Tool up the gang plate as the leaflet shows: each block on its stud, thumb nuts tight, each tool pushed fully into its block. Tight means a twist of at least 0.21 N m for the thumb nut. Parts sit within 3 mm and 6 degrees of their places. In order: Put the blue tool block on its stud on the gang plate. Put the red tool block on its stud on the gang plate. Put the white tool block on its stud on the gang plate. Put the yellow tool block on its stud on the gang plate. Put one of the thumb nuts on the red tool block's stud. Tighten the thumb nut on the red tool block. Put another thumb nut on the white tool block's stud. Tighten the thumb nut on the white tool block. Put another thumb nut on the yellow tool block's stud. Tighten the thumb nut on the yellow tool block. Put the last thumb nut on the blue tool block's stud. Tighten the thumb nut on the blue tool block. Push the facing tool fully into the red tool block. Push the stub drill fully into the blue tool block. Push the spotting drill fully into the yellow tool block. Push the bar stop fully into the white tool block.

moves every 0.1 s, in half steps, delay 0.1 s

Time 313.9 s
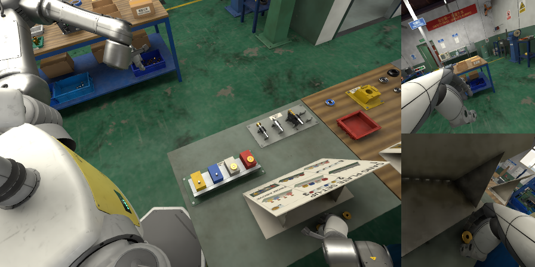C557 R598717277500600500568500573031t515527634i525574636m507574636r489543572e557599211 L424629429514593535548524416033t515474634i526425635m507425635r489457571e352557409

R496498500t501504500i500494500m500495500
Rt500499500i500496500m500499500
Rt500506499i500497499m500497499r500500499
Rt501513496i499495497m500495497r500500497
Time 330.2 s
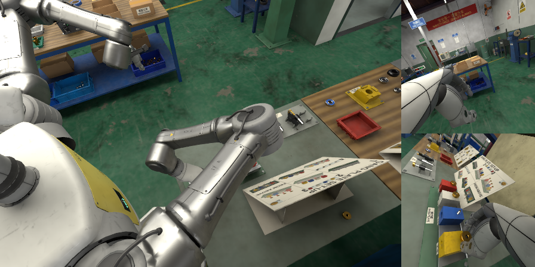C557 R482692319501600501594500465021t515531634i526567635m507570635r489546560e526601315 L423630430514593535548524416033t515474634i526425635m507425635r489457571e352557409

R498500496501610502500t501516495
R499500498501610502500t502516495
R498500496501610502500t502516495
R498500496501610502500t501515496
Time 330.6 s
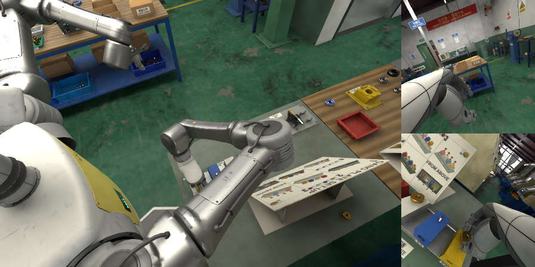C557 R482692319501600500539500408021t515531634i526567635m507569635r489546560e534606307 L424629430514593535548524416033t515474634i526425635m507425635r489457571e352557409

R499500498501610502500t502515496
R499500498501608502500t502516496
R499500498503608501500t502516495
R499500498503610501500t502515495
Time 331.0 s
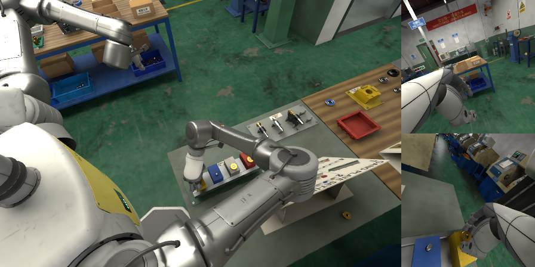C557 R482692319501600500460500408021t515531634i526567635m507569635r489546560e545613291 L424629429514593535548524416033t515474634i526425635m507425635r489457571e352557409

R499500498503610503500t502515495
R499500498503606503500t502515496
R499498498501590502500
R499498498501570502500t501512497i498493498m500495498
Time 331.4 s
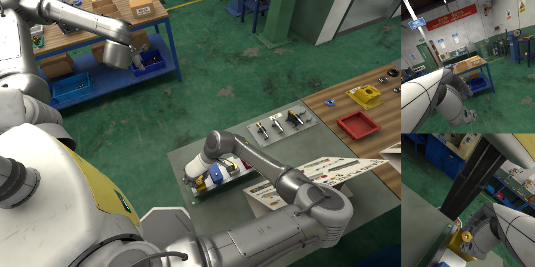C557 R482692319501600500406501466021t515531634i526567635m507569635r489546560e554617269 L424629429514593535548524416033t515474634i526425635m507425635r489457571e352557409

R499498498503540501500t500504499i499498499m500498499
R500498500503514501500t500500499i500501500m500501500
Rt500499500
Ri500501500m500501500
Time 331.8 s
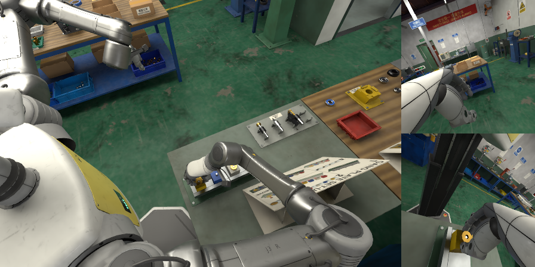C557 R482692319500600500400500499023t515530634i526568635m507570635r489546560e557617260 L423629429514593535548524416033t515474634i526425635m507425635r489457571e352557409

R499496498t500499500
R498492496500494500500t500497500i500502500m500503500
R498492496500472500500i500503500
R499496498500446500500
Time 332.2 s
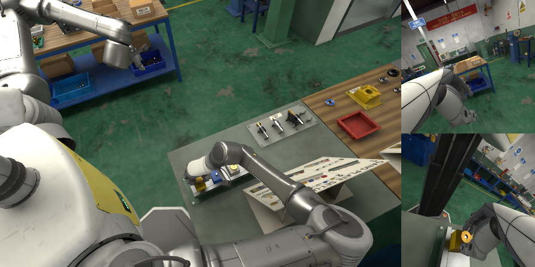C557 R482691319500600500400500495028t515527634i526571635m507572635r489546560e556617262 L423629430514593535548524416033t515474634i526425635m507425635r489457571e352557409

R499500498499418498500t500500501i500503500m500502500r500498504
R499500498499398498500i500503500r500499506
R499500498499390498500r500499507
R497498499499388498500r500499506
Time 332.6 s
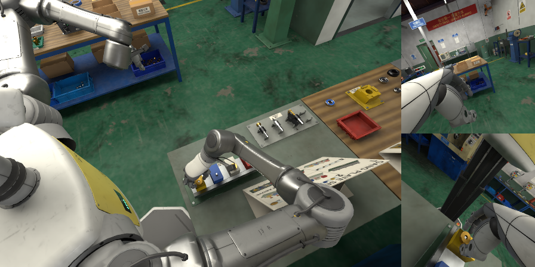C557 R482692319500600501416500446032t515526634i526574635m507575635r489545564e552617274 L424629430514593535548524416033t515474634i526425635m507425635r489457571e352557409

R498498496498388496500r500499505
R498498496498390496500
R500498496498390496500
R501498497498388496500
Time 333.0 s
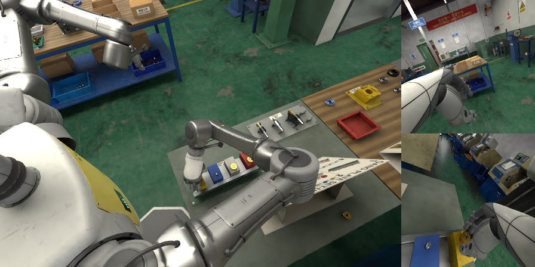C557 R481691319499600501482501402033t515526635i526575635m507575635r489544570e543612295 L423629430514593535548524416033t515474634i526425635m507425635r489457571e352557409

R501498497499388498500
R501498497499388498500
R501498497501388497500
R500498496500388496500
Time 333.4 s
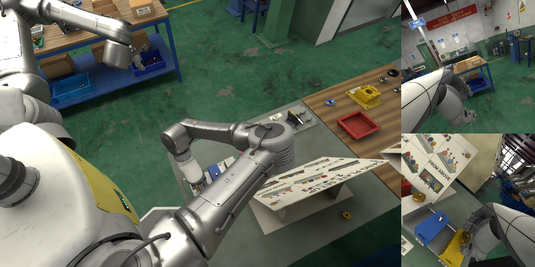C557 R481692319499600500559501419033t515526635i526575635m507575635r489544571e532605309 L423629430514593535548524416033t515474634i526425635m507425635r489457571e352557409

R500498496500390496500
R499498498499390498500
R499498498499390498500
R500496496501390497500
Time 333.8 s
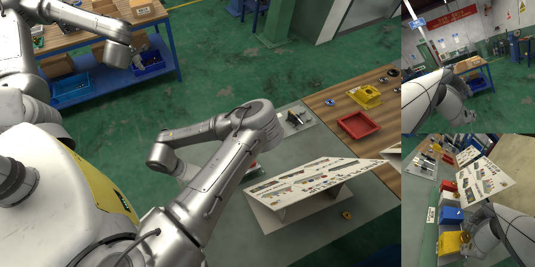C557 R482692319500600500599500488033t515526635i526575635m507575635r489544571e524595318 L423629430514593535548524416033t515474634i526425635m507425635r489457571e352557409

R500496496500390500500e494456502
R500498496500390500500
R501498497502390499500
R500496496502396499500
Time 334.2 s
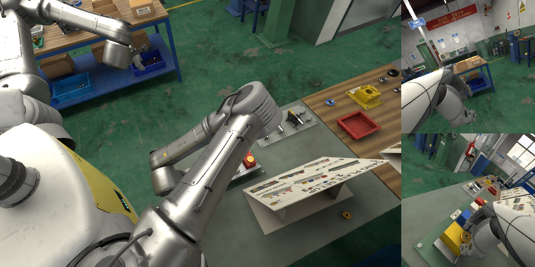C557 R482692319500600500570500572033t515526635i526575635m507575635r489544571e520581320 L423629430514593535548524416033t515474634i526425635m507425635r489457571e352557409

R498496496500422500500
R498498496500448500500e534474473
R497500497501462502500e624530402
R503500497501472502500t501504500i499497500m500498500e659568355
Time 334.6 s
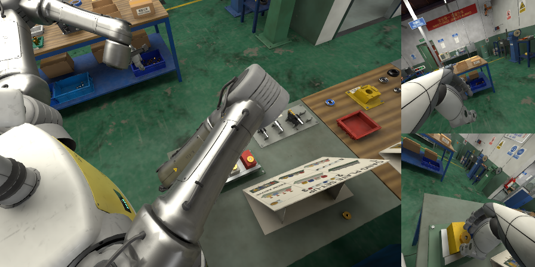C557 R481691319501600500523500597033t515526635i526575635m507575635r489544571e530577312 L423629430514593535548524416033t515474634i526425635m507425635r489457571e352557409

R511504495501486502500t501506500i499495500m500495500e606556390
R507506495t501506500
Rt500501500i500495500m500495500
Ri500499500m500495500
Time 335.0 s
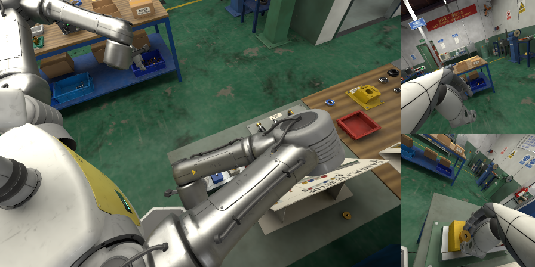C557 R482692319500600500514500599025t515531635i525572636m507571635r489544571e543585299 L424629429514593535548525416033t515474634i526425635m507425635r489457571e352557409

Rt501507498i500498499m500498499
Rt502515496i499496498m500496498r500500497
Rt502521494i499492498m500494497
R501498497502500499500t502519494i499494498m499493497r500500497
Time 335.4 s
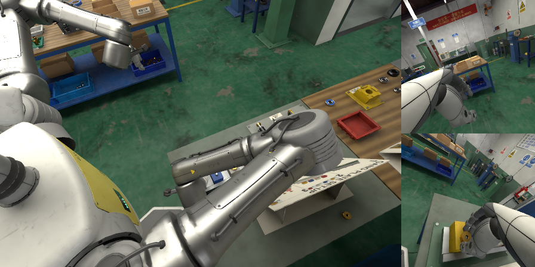C557 R481692319500600500514500599023t515531634i525569635m507570635r489544570e543585298 L423630430514593535548524416033t515474634i526425635m507425635r489457571e352557409

Rt502518495i499493498m499492497r500500497
Rt501517495r500500497
R500498500500510500500t501517495r500500497
R502498499500534500500t501517495r500501497
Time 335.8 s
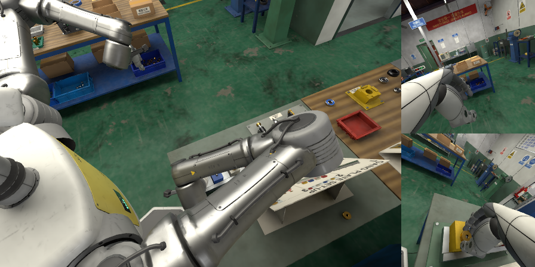C557 R481692319500600500514500599021t516532634i525569635m506570635r489544566e543585298 L423629430514593535548524416033t515474634i526425635m507425635r489457571e352557409

R502498499500564500500t501517495r500501497
R500500500500590500500t501518495r500501497
R500500500500604500500t501518495r500501498e466590529
R501500497500610500500t501518495r500501498e443550556
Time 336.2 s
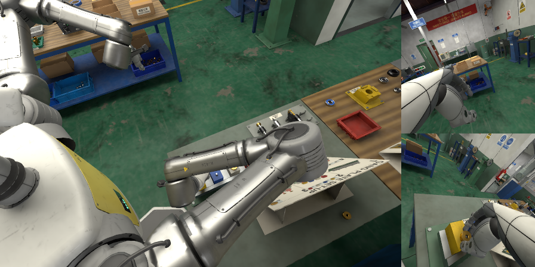C557 R482692319500600500553500585021t515532634i525569635m506570635r489545562e542598300 L423629429514593535548524416033t515474634i526425635m507425635r489457571e352557409

R499500498501610497500t501518494r500501499e433508573
R499498498499610498500t501518494e432482567
R501500497499612498500t501517494e445464555
R501498497499612498500t501517495e472482527
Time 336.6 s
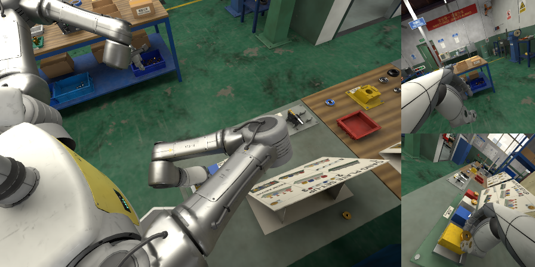C557 R481693319499600500598501521021t516533634i526569635m506570635r489546560e530603312 L423630430514593535548524416033t515474634i526425635m507425635r489457571e352557409

R501498497500612500500t501517495e497492503
R503500497501612502500t501517495e517506484
R501498497500612500500t501517495
R501498497498612501500t501517495
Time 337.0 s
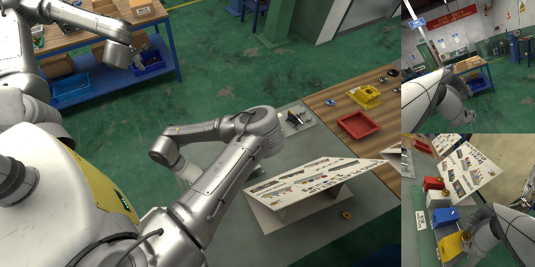C557 R481693319500600501582500442021t516532634i526569635m506570635r489546560e527601314 L423629430514593535548524416033t515474634i526425635m507425635r489457571e352557409

R500500496501610502500t500517495
R500500496501610502500t500517495
R500498496501610502500t500517495
R498498496501612502500t500517495e556544410
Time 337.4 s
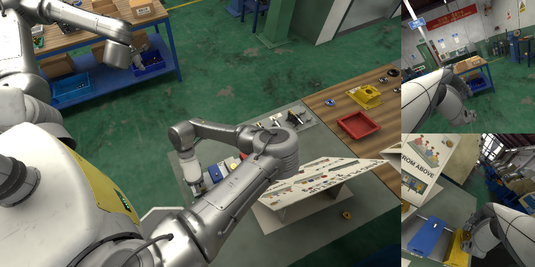C557 R482693319501600500504500400021t516532634i526569635m506570635r489546560e540611299 L424629430514593535548524416033t515474634i526425635m507425635r489457571e352557409

R498500496503612501500t500517495
R500500496503610501500t500517495
R498498496503610503500t500517495
R498498496503612503500t500517495
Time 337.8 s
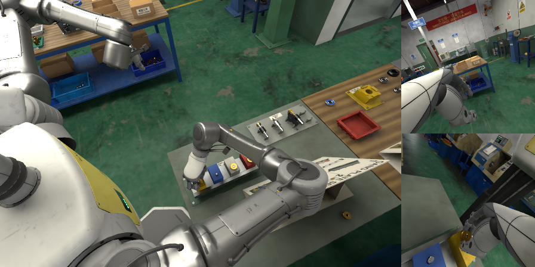C557 R482693319501600500438501422021t516532634i526569635m506570635r489546560e548617284 L424629429514593535548524416033t515474634i526425635m507425635r489457571e352557409

R498498496501606502500t500517495
R498498496501588502500t500517495
R499498498503562503500t500510497i499496499m500496498
R497498499503532501500t500502500i500499500m500499500
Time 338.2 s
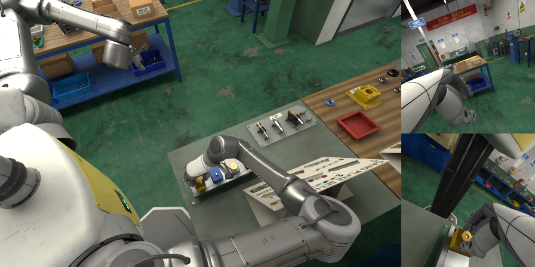C557 R482693319501600499400501490021t516532634i526569635m506570635r489546560e556619261 L424629429514593535548524416033t515474634i526425635m507425635r489457571e352557409

Rt500499500i500501500m500501500
hold
R499498498i500501500m500501500
R499494498t500500499i500501500m500501500
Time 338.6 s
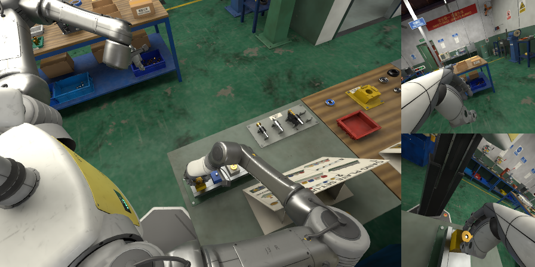C557 R482693319501600500400501499025t515530634i526570635m506571635r489546560e556619259 L423629429514593535548524416033t515474634i526425635m507425635r489457571e352557409

R499492498501490502500t500497500i500504500m500504500
R498494496500464500500i500504500m500503500
R499498498500436500500i500502500
R500500500500412500500t500498500m500501500r500499504
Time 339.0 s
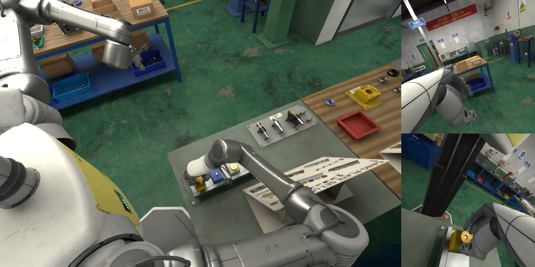C557 R482692319500600500401500487030t515528634i526574635m506574635r489546560e556618262 L423629429514593535548524416033t515474634i526425635m507425635r489457571e352557409

R499500498499396498500t500499500r500497507
R499498498499390498500i500501500m501501500r500497507
R499498498499388498500r500499506
R498498496499388498500r500500504
